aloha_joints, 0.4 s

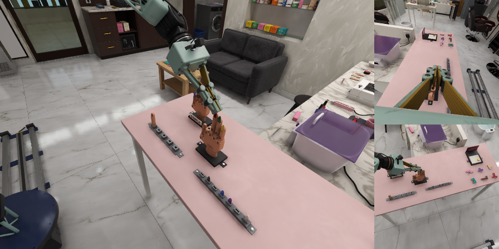R joints 19 63 69 -69 53 -62, 959 -577 1059, 0 -79 -62, -100 0 0, 1. Torso joints 265. Camera 571 -895 1395, 49 58 -65, 79 -62 3
[0.324, 1.098, 1.205, -1.198, 0.924, -1.079, 0.01, 0.265]

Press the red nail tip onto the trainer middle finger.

[0.324, 1.099, 1.203, -1.198, 0.923, -1.079, 0.00, 0.264]
